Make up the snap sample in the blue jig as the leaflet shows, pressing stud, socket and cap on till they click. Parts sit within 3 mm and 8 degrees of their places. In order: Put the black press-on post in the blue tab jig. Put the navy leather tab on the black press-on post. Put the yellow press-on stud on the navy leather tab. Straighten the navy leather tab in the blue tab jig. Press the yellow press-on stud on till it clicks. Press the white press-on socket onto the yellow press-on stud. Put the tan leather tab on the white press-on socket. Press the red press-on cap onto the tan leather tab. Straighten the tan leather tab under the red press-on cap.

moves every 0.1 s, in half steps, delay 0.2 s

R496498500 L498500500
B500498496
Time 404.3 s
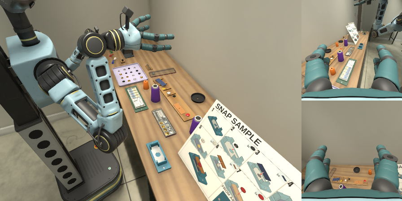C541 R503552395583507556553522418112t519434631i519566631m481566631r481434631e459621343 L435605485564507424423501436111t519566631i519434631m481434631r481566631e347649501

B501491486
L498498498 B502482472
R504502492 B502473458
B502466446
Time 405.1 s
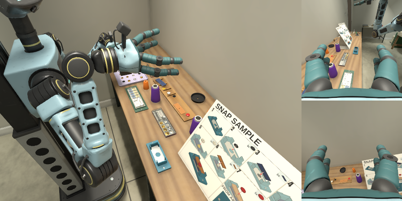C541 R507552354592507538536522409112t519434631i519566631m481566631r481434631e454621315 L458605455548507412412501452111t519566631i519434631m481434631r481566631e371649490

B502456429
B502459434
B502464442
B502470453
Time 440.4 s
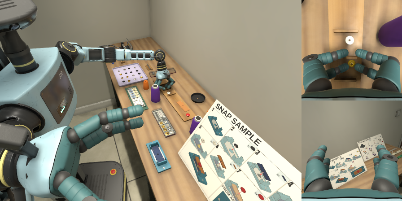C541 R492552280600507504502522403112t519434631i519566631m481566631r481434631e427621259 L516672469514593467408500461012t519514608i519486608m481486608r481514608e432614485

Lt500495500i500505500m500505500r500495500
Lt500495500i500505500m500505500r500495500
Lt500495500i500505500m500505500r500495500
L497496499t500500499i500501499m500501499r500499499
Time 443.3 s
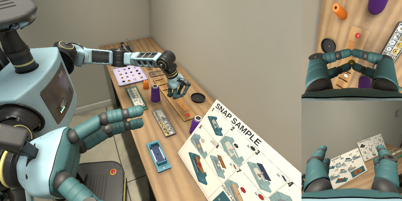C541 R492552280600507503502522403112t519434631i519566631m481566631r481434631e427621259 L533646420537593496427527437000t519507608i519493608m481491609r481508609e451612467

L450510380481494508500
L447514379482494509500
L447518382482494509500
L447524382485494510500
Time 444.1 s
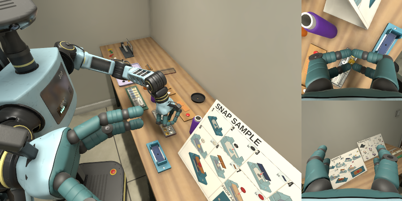C541 R492552279600507503502522403112t519434631i519566631m481566631r481434631e427621259 L516651378530594482431508428000t519507608i519493608m481491609r481508609e455620448

L451550396493492507500e493522428
L455552405494494506500e491520432
L466552429497496502500
L477548458
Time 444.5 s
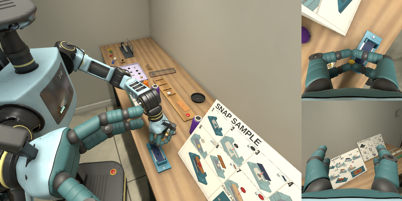C541 R492552279600507503502522403112t519434631i519566631m481566631r481434631e427621259 L507659359526594479435501424000t519507608i519493608m481491609r481508609e455624436

L489534483
L495518496498500501500
hold
hold
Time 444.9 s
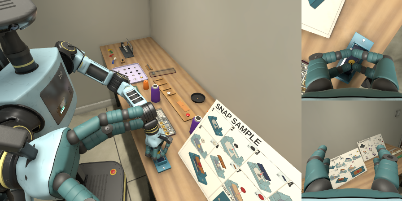C541 R492552279600507503502522403112t519434631i519566631m481566631r481434631e427621259 L504667351525594479436500423000t519507608i519493608m481491609r481508609e453627429

hold
hold
hold
L498498504
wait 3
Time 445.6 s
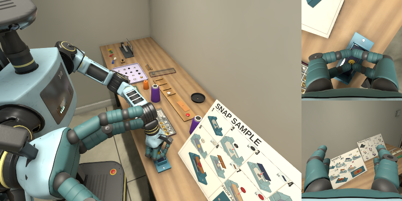C541 R492552280600507504502522403112t519434631i519566631m481566631r481434631e427621259 L504667351524594478436499424000t519507608i519493608m481491609r481508609e453627429

L499498503
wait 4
L498502501
L500506500502500499500
L500508500
L498508501
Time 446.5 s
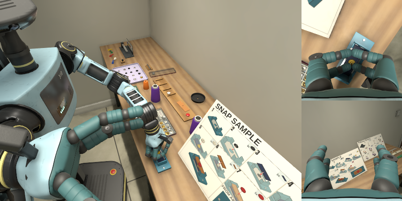C541 R492552280600507504502522403112t519434631i519566631m481566631r481434631e427621259 L504667351524594478436499423000t519507608i519493608m481491609r481508609e453627429

L498508501
L497508502
L498510501
L498512501
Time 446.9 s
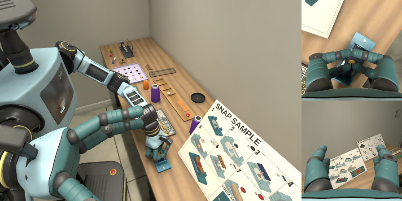C541 R492552279600507504502522403112t519434631i519566631m481566631r481434631e427621259 L504669351525595479436500423000t519507608i519493608m481491609r481508609e453627429

L498514501
L498520501
L500526500
L502532499
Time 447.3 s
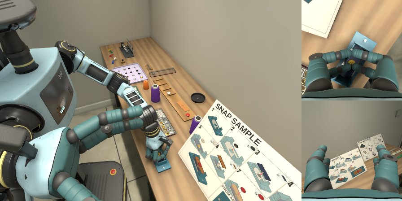C541 R492552280600507504502522403112t519434631i519566631m481566631r481434631e427621259 L504670351525595479436500423000t519507608i519493608m481491608r481508608e453628429

L502530499r500498501
L504530499
Lm500503503
L501500502500500500500m500501502r500499502
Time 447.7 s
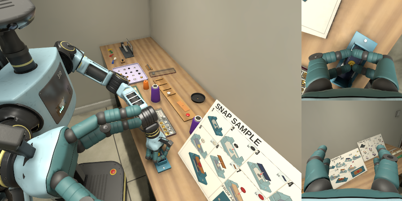C541 R491552280600507504502522403112t519434631i519566631m481566631r481434631e427621259 L504671351525595479435500424000t519507608i519493608m481491605r481508605e453627428

L501500502i500500501m500500501r500500501
Li500500499
Li500500499
Li500500499
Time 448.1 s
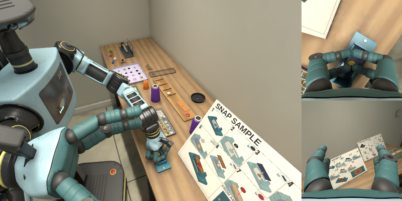C541 R492552279600507504502522403112t519434631i519566631m481566631r481434631e427621259 L504671351524595480435500424000t519507608i519493608m481491605r481509605e453627428

L499502503
Li500501500
Lt500502500i500498500m500498500r500503500
Lt500506500i500495501m500494501r500506501
Lt500507500i500495500m500493501r500507501
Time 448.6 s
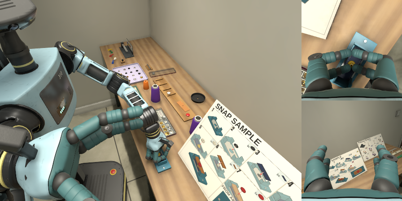C541 R492552279600507503502522403112t519434631i519566631m481566631r481434631e427621259 L504671351524595479435500424000t519507608i519492608m481490605r481509605e453627428

L498500501t500504500m500495500r500506501
Lt500501500m500502500r500505502
Lt500501500i500498500r500502501
Lm500502502r500499502
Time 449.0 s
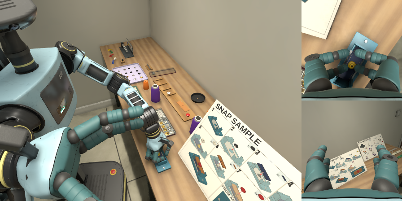C541 R492552280600507504502522403112t519434631i519566631m481566631r481434631e427621259 L505671351524595479435500424009t519513608i519488608m481485605r481515605e453627428

Lm500500503r500498502
Lm500498503r500499502
Lt500501501r500500502
Lr500500502
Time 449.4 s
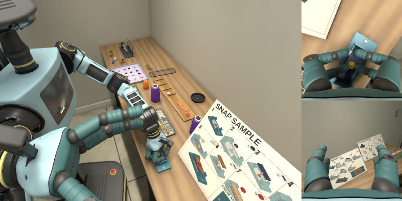C541 R492552280600507504502522403112t519434631i519566631m481566631r481434631e427621259 L505671351524595479435500424011t519514608i519486609m481487606r481515607e453627428

Lm500499502
hold
Lm500499502
Lr500501502
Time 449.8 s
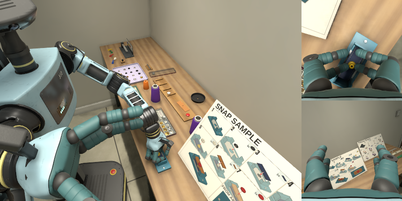C541 R492552280600507504502522403112t519434631i519566631m481566631r481434631e427621259 L505671351524595479435500424012t519515609i519486609m481486608r481514608e453627428

hold
Li500499500m500498501
L497496502498500497500
L495490503494500494500r500502501
L495488503493500493500
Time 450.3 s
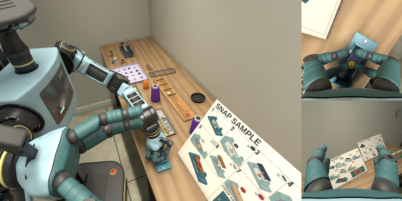C541 R492552280600507504502522403112t519434631i519566631m481566631r481434631e427621259 L505671351524595479435500424012t519515609i519486609m481486609r481514609e453627428

Lm500501500r500501500
Lm500501500
hold
hold
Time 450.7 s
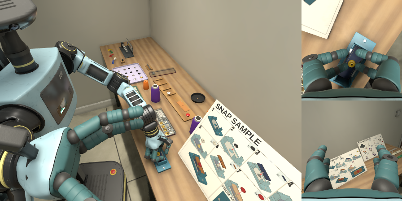C541 R492552280600507504502522403112t519434631i519566631m481566631r481434631e427621259 L504670351527593477435500424013t519515609i519485609m481485609r481515610e452628431

hold
Lt500496500i500503501m500504500r500496500
Lt500495500i500505501m500505500r500494500
Lt500495500m500505500
Lt500495500i500505500m500505500r500494500
Lt500495500i500505500m500505500r500494500
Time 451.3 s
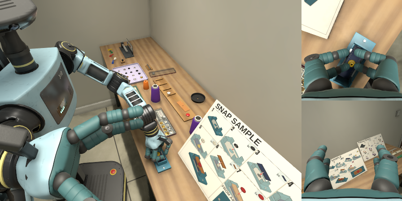C541 R492552280600507504502522403112t519434631i519566631m481566631r481434631e427621259 L504669351527593476435500424007t519511609i519488609m481489609r481512610e452628431

Lt500495500i500505500m500501500r500499500
L497500502t500500499i500501499m500501499r500499498
L498506501t500499498i500502497m500503497r500497496
L498510501t500500498i500501497r500497497
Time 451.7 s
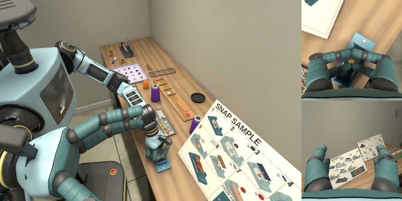C541 R492552280600507504502522403112t519434631i519566631m481566631r481434631e427621259 L504669351527593476435500424000t519506610i519492610m481492610r481508610e452628431

L500516500t500498498i500503497m500504497r500495497
L500524500t500500499i500501499m500502499r500497499
L502530499
L504538499
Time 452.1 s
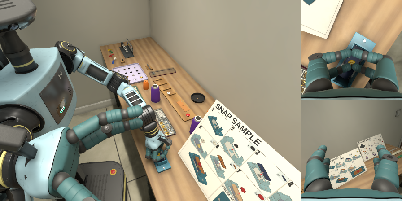C541 R492552280600507504502522403112t519434631i519566631m481566631r481434631e427621259 L504670351527593476435500424000t519506608i519493608m481491607r481508608e452628430

L504538499t500499500
L501500502
Lt500500501i500500501m500502504r500499503
Lt500502501i500499501m500501504r500500503
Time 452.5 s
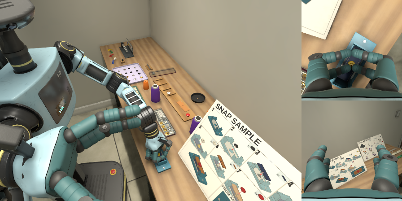C541 R491552280600507504502522403112t519434631i519566631m481566631r481434631e427621259 L504671351527593477435500424000t519507608i519493608m481491604r481508605e452628429

Lt500503501i500498501m500500503r500501503
hold
L498504501m500499503
L498502501
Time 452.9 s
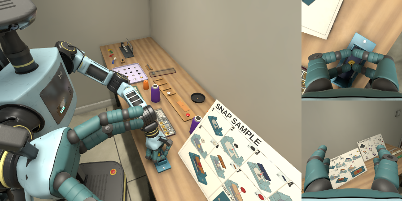C541 R492552280600507504502522403112t519434631i519566631m481566631r481434631e427621259 L504670351527593477435500424001t519509609i519492609m481491607r481508607e453628430

L499500503m500499504r500502503
L499500503
L499498503
hold
Lt500505500i500494500m500492503r500507501
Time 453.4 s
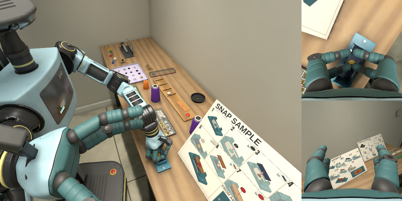C541 R492552280600507504502522403112t519434631i519566631m481566631r481434631e427621259 L504670351527593476435500424002t519509609i519491609m481492609r481509609e453628430

Lm500491502r500508500
Li500495500m500490502r500505499
Lm500497499
Lm500501498r500499499
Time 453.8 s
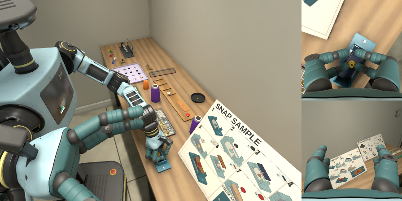C541 R492552279600507504502522403112t519434631i519566631m481566631r481434631e427621259 L505670351527593476435500424011t519514609i519486609m481485611r481515610e453628430

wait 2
L498496501493502493500
L497492499488502486500
L498490501484502479500
L498492501484502479500
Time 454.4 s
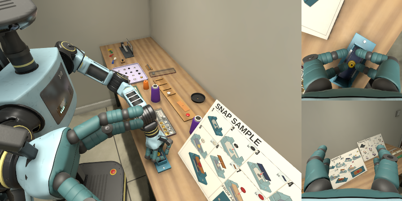C541 R492552279600507504502522403112t519434631i519566631m481566631r481434631e427621259 L505670351528593475435500424013t519514609i519485609m481485609r481515609e452628431

L498494501487502484500
hold
L498498501496500498500
hold
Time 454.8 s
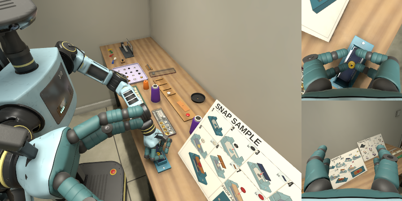C541 R492552280600507504502522403112t519434631i519566631m481566631r481434631e427621259 L505668350538587467434500425013t519514609i519485609m481485609r481515609e450631436

hold
hold
Lt500495500i500505500m500505500r500495500
hold
Lt500495500i500505500m500505500r500495500
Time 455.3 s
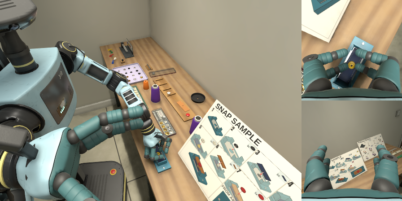C541 R492552280600507504502522403112t519434631i519566631m481566631r481434631e427621259 L505668350539586466434500425013t519514609i519485609m481485609r481515609e450631437

Lt500495500i500505500m500505500r500495500
Lt500495500i500505500m500505500r500495500
Lt500495500i500505500m500505500r500495500
L498500501t500499499i500501499m500501499r500499499
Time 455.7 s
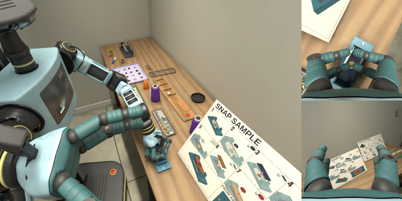C541 R492552280600507504502522403112t519434631i519566631m481566631r481434631e427621259 L505668350539586466434500425002t519509609i519490609m481490609r481510609e450631437

L498502501t500499498i500502497m500502497r500497497
L500506500i500502497
L500508500i500502498
L500512500r500498498
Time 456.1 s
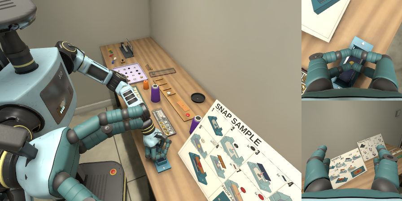C541 R492552280600507504502522403112t519434631i519566631m481566631r481434631e427621259 L505668350538586466434500425000t519506609i519493609m481492610r481508610e450631437

L500516500m500503499
L500516500r500498499
L500518500
hold
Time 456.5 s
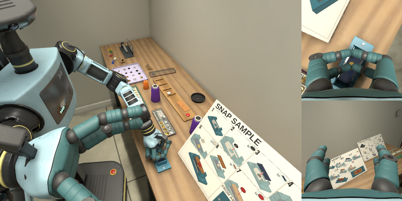C541 R492552280600507504502522403112t519434631i519566631m481566631r481434631e427621259 L505669350539586466434500425000t519506608i519493608m481491608r481508608e450631437

L500516500
hold
hold
hold
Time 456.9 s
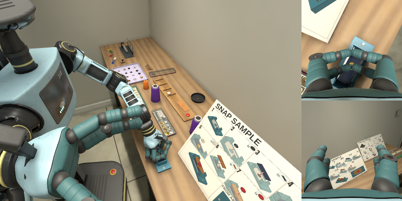C541 R492552280600507504502522403112t519434631i519566631m481566631r481434631e427621259 L505669350538586466434500425000t519506608i519493608m481491607r481508607e450631436

L502518499
L502520499
L502524499
L502524499
L502524499
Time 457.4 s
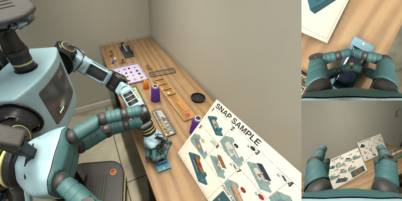C541 R492552280600507504502522403112t519434631i519566631m481566631r481434631e427621259 L505669350538586466434500425000t519506608i519493608m481491606r481508606e450631436

L501500502500500500500m500503502r500498502
Lt500501500i500501500m500502503r500499503
Lt500502501i500499501m500501503r500500503
L502502499
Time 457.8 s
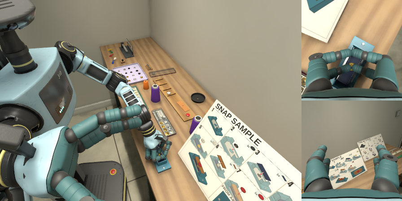C541 R491552280600507504502522403112t519434631i519566631m481566631r481434631e427621259 L505670350537587467434500425000t519506608i519493608m481491606r481508606e450631436

Lm500500502r500500502
Lt500501500r500500502
Lt500508500i500492500m500492502r500509502
L500502500m500490502r500511502
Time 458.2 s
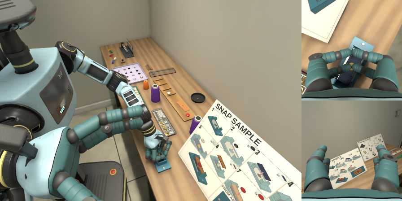C541 R492552280600507504502522403112t519434631i519566631m481566631r481434631e427621259 L505669350537587467434500425000t519508609i519492609m481491608r481508608e450630436

L500500500m500489502r500512502
Lm500491502r500505501
Lm500496501r500500499
Lm500501500
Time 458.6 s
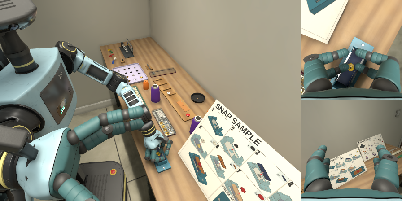C541 R492552279600507503502523403112t519434631i519566631m481566631r481434631e427621259 L505669349537587467434500425013t519515609i519485609m481485609r481517609e450630436

Lm500503500
Lr500499500
hold
hold
L498490504t500505500i500495500m500496500r500504501
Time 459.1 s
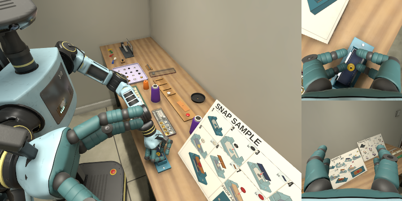C541 R492552279600507504502522403112t519434631i519566631m481566631r481434631e427621259 L506669349538586467434500425015t519516609i519484609m481483610r481517609e450631436

L498480504r500504500
L499462513501496502500r500504500
L500452526501492504500
L502454558502480511500
L506466589503470515500
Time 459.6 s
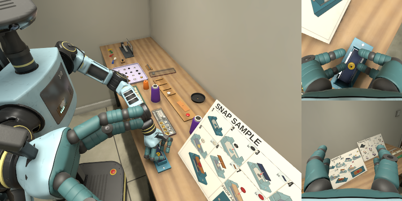C541 R492552280600507504502522403112t519434631i519566631m481566631r481434631e427621259 L506667350538586467434500424024t519520609i519480609m481480610r481520609e451630436

L514476613503460519500e494496549
L523480623503456519500e491496552
L531480628503454515500e490494550
L538480628502452511500e491490549
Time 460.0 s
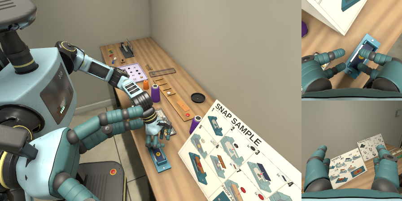C541 R492552280600507504502522403112t519434631i519566631m481566631r481434631e427621259 L507660363536589473447496416025t519521609i519479609m481479610r481521609e451628443

L544480626501452509500e492488546
L549482623500450507500
L553482621498450504500
L553484618497450502500
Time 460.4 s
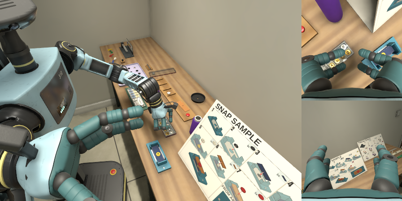C541 R492552280600507504502522403112t519434631i519566631m481566631r481434631e427621259 L513657384534592483472493404025t519521609i519479609m481479610r481521609e449627452

L553484614494452502500
L551486610493452500500
L547488605493452500500
L544490603493452500500e498492516
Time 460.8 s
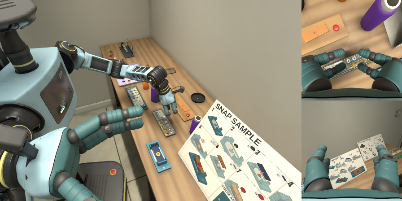C541 R492552280600507504502522403112t519434631i519566631m481566631r481434631e427621259 L523654404536593491501490400025t519521609i519479609m481479610r481521609e448624458

L540492598493452500500
L535494594494452502500
L528496590494452502500
L523498586493452504500
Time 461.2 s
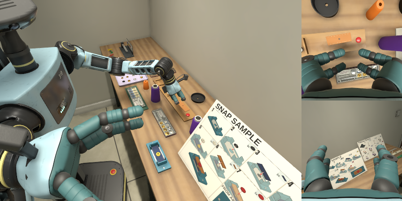C541 R492552280600507504502522403112t519434631i519566631m481566631r481434631e427621259 L531652422536593497529486405025t519521609i519479609m481479610r481521609e448622462

L515500581493452504500
L510502577496452505500
L502506573499452506500
L494508568501452509500
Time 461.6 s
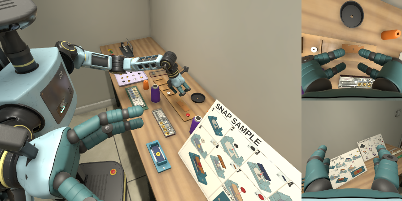C541 R492552280600507504502522403112t519434631i519566631m481566631r481434631e427621259 L536652437534594503555483418025t519521609i519479609m481479610r481521609e448620464

L487512564503452508500e504486509
L480514561505452508500e501480516
L472516556508452509500e499480520
L467516552510452508500e499480520
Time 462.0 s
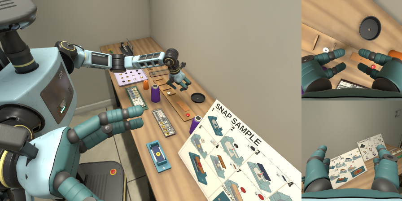C541 R492552280600507504502522403112t519434631i519566631m481566631r481434631e427621259 L535654449528595512577486437025t519521609i519479609m481479610r481521609e449618465

L460520548513454508500e494486520
L456520546513454508500e493486519
L454522542514456507500e494488516
L454524540514458507500e495488515
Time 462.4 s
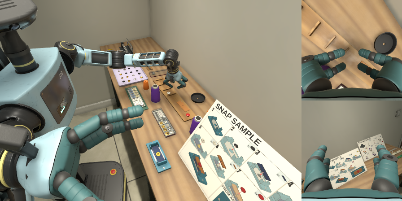C541 R492552280600507504502522403112t519434631i519566631m481566631r481434631e427621259 L530657459518596523592492461025t519521609i519479609m481479610r481521609e448615469

L464534529512468507500e497492509
L474542519508478505500e499498503
L487532509
L493518504
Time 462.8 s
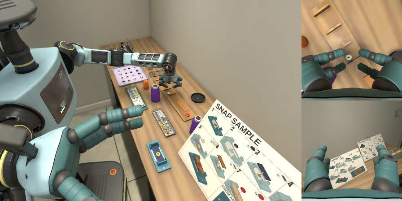C541 R492552280600507504502522403112t519434631i519566631m481566631r481434631e427621259 L523661466507594534599498484025t519521609i519479609m481479610r481521609e446614472

hold
hold
hold
hold
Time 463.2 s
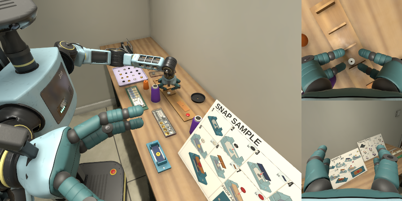C541 R492552280600507504502522403112t519434631i519566631m481566631r481434631e427621259 L521666467504593536599500489025t519521609i519479609m481479610r481521609e446614472

hold
L499498498
hold
hold
L497500499
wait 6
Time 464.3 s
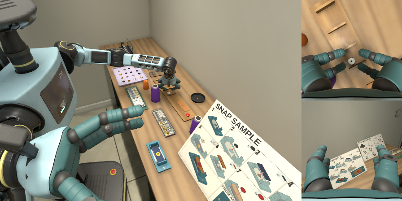C541 R492552280600507504502522403112t519434631i519566631m481566631r481434631e427621259 L521666467504593536599500489025t519521609i519479609m481479610r481521609e446614472

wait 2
L498512501t500499499i500502499m500502499r500499499
L498526501498500501500t500497498i500504497m500504497r500496498
L497532499t500499499i500501499m500502499r500499499
L497528499t500498499i500503498m500503498r500497498
L497518499t500498501i500501501m500501501r500498501
Lt500499500i500501500m500501500r500499500
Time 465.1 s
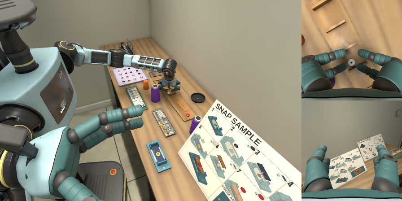C541 R492552280600507504502522403112t519434631i519566631m481566631r481434631e427621259 L521669467504593535599500489021t519519608i519482608m481482608r481519608e446615471

L498502501t500498499i500503499m500503499r500497499
Lt500499500i500501500m500501500r500499500
Lt500498499i500503499m500503499r500497499
Lt500500501i500500501m500500501r500500501
